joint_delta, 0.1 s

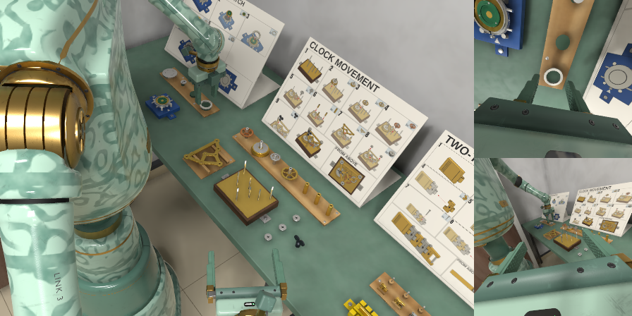R joints -2 51 -20 86 -66 90 -140, 318 -247 236, 6 100 -7, 100 -6 3, 110. L joints 19 65 -59 90 78 -65 -14, 305 436 51, -1 0 -100, 85 53 0, 52. Torso joints 498. Base. Camera 197 -654 978, 14 66 -74, 99 -12 8

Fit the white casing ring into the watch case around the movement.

L499499500499497502500500 B500500500
